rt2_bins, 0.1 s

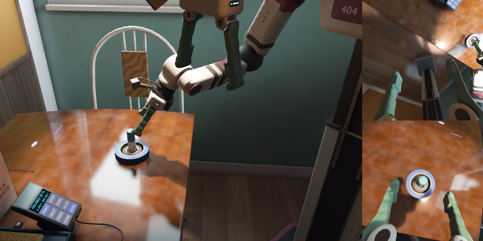R 412 -458 129, 40 -37 -84, -68 -73 0, 100. L 522 -69 447, 0 0 -100, 0 -100 0, 100. Camera 847 257 629, -55 -66 -51, -77 64 0

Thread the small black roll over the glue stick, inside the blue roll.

0 124 132 137 128 128 128 0 128 128 128 128 128 128 0
